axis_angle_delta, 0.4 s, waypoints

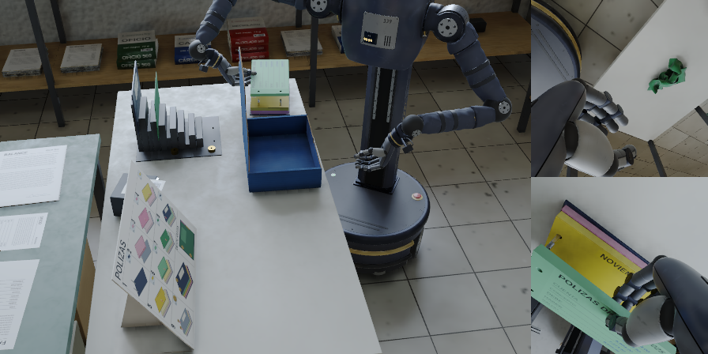R 245 -426 894, -39 92 3, -4 1 -100, 6, tips 15 37 124, 21 59 125, 4 58 125, -12 57 121, -26 55 109. L 389 42 737, 33 -92 -21, 7 -20 98, 24, tips 15 -28 124, 21 -66 125, 4 -66 125, -12 -67 122, -28 -69 109. Base. Camera 2092 494 2046, -71 -34 -62, -42 91 -2

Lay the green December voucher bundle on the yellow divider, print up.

right position: 0.9 0.5 -0.9; rotation: 0.55 -0.60 -0.58 0.4; gripper: 0.0; thumb: 0.0 2.9 -1.4; index: 0.0 -1.6 -0.6; middle: 0.0 -0.6 -0.2; ring: 0.0 -0.2 -0.1; little: 0.0 0.1 0.0
left position: 0.0 0.0 0.0; gripper: 2.4; thumb: 0.0 0.0 0.0; index: 0.0 0.0 0.0; middle: 0.0 0.0 0.0; ring: 0.0 0.0 0.0; little: 0.0 0.0 0.0
base: 0.0 0.0 0.0
